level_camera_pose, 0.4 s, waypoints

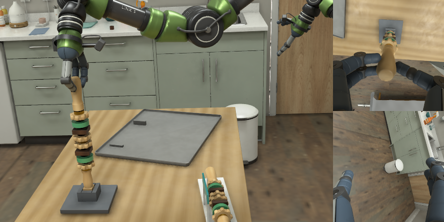R 457 434 1960, -45 54 71, 19 -72 67, 126, tips 0 -75 146, 12 74 147, -12 74 147. L -248 352 1120, -2 100 4, -12 3 -99, 20, tips 0 17 128, 12 -20 131, -12 -20 130. Base. Camera 675, -2 35 94, 100 6 0
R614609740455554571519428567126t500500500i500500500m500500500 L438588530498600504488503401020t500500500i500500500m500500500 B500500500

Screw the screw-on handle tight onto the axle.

L438588530498600503471502404005t500480487i500518491m500517492
